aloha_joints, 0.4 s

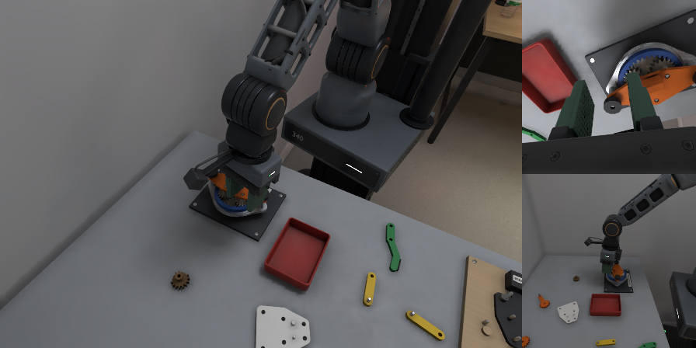R joints -5 19 113 0 44 5, 485 38 113, 8 0 -100, 0 -100 0, 38. Torso joints 450. Base. Camera 758 279 566, -54 -41 -74, -65 76 5
[-0.092, 0.332, 1.968, -0.006, 0.760, 0.094, 0.40, 0.450, 0.000, 0.000, 0.000]

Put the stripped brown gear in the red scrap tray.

[-0.059, 0.544, 1.665, -0.004, 0.712, 0.028, 0.40, 0.450, 0.000, 0.000, 0.000]
